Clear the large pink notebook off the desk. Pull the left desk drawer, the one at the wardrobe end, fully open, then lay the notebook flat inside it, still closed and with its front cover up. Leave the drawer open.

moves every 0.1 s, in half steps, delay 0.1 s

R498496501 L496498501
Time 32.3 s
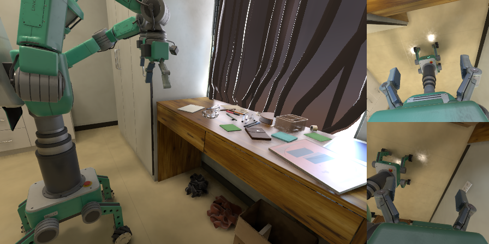C520 R478521394500600500557500418116e400434405 L452510486500600500558500418116e380475527

B500497500
B501488499
R499498498 B502477498
L504498491 B502465497
B503455496
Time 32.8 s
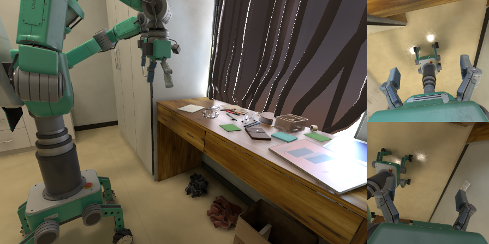C520 R483520388500600499557500418116e406434397 L457510480500600499557499418116e387475519

B504447495
B504441494
B504438494
B504436494
B504436494
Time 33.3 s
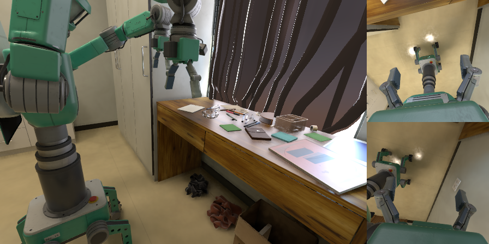C520 R505521355500600500555500416116e425434370 L482510447500600500555500417116e409475493

B504438494
B504442494
B504449495
B503458496
B502467497
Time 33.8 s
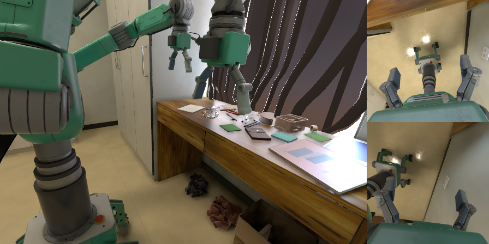C520 R522521329499600501553501415116e442434346 L500510422499600501554501416116e428475469

B502477498
B501489499
hold
hold
hold
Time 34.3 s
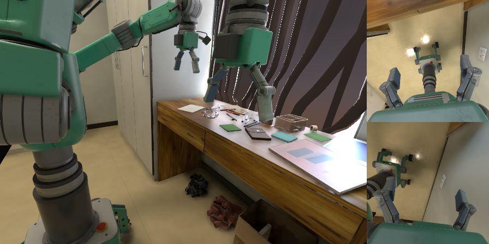C520 R523520327500600500553500415116e444434342 L502510420500600500553500415116e432475466

hold
hold
hold
hold
hold
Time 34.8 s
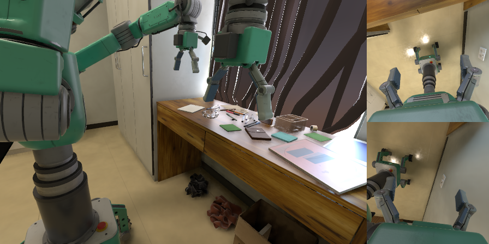C520 R524521326500600500553501415116e446434341 L502510419500600500553500415116e433475464

hold
R514502509501502496500 L493526523501504484460
R533508519503504495500 L489554543502506470460
R539512527504504493500 L487564554501508464460
R540510525502504492500 L487562552501508464500
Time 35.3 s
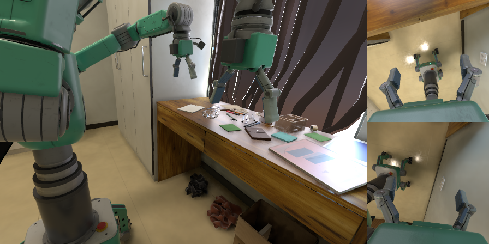C520 R531523330503600502551500414116e450435341 L501522428521598501548491413109e426476480

R539510520504504493500 L487560550503508464500
R541510521504504491500 L488562549503508466460
R541512519504504493500 L488562549503508466460
R539512520504504493500 L488562549503508464460
R539512520504504493500 L488562549503508464460
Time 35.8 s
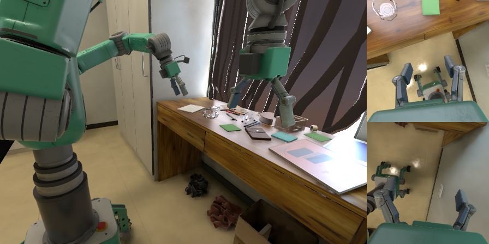C520 R542527335509599505548500412116e459437342 L499538440550587502538480410048e413483501

R538510522504504491500e532514515 L487562550503508466460
R540510523504504491500 L487560550503508466469e457560560
R538510522502504492500 L486560548503508464500e457572558
R539510520502502492500 L488560549505506464500e461580551
R539510520504502493500 L488558547507504467500e462586545
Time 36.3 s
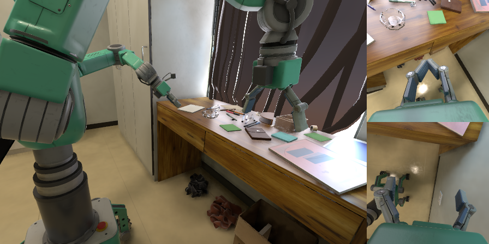C520 R553531341516598507545499411116e467441345 L496556454575566500523473407000e402499516

R541512521504504493500 L488558547509502467500
R541510521504504491500 L488556547511498468500
R539510520504504491500 L488554547513496468500
R539510520504504493500 L489552545515494468500
R541512521504504493500 L489552545515490468500e472596506
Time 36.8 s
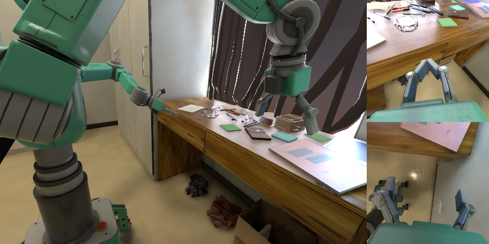C520 R566535348523597509541499409116e475445346 L493573467592538508518478404000e392523524

R541512521504504493500 L491552543517488469500
R539510520504504493500 L489550543518486471500
R541510519504504491500 L489550543518484471500
R541512519504504491500 L489550541518484471500
R539512520504504493500 L489550541520484472500
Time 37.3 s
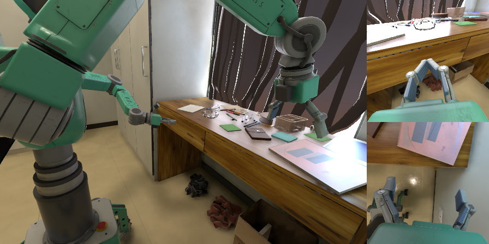C520 R576539353530595511538499407116e483450348 L490587478596513523525487404000e387544523

R539512520504504493500 L488548540520484472500e496568479
R541512521504504493500 L488548540518484471500
R541510521504504493500 L488550540518484471500
R541510519504504493500 L488550540518484471500
R539510518504504491500 L488550540518484473500
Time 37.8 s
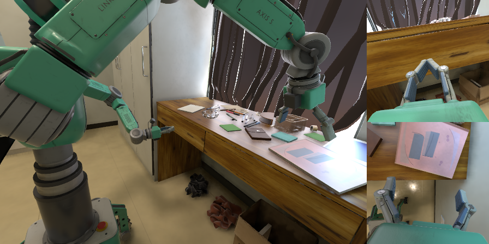C520 R588543359536593512534499406116e491457350 L487601490591482537537495407000e388561516

R539512518504504491500 L488550540520484473500
R539512520504504493500e529538518 L488550540520484473500
R541512521504504493500 L488550540518484473500
R541510521502504492500 L486550540516484473500
R537508518504504493500 L486546536516484475500
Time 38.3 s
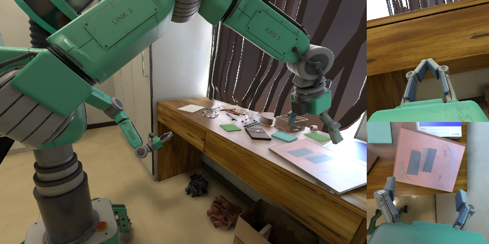C520 R601547365543589513530500405116e497466353 L484617502575450544550500413000e394577503

R522504511503502495500 L491526523510490484500
L496506507
L498496502500498500500
hold
hold
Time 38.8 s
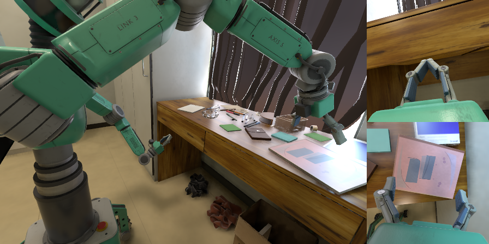C520 R603548366545588514529500404116e499468354 L483620504571445544553500415000e396582496

hold
R496494499 L500494500
R496492497
L498494500
hold
hold
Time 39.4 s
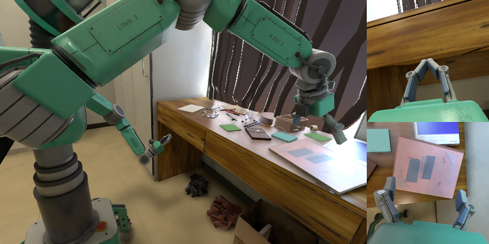C520 R603547365545588514530500404116e499467353 L483619504571445544553500415000e396581497

hold
L524494513
L548490526e528506475
L557488530
L551488529
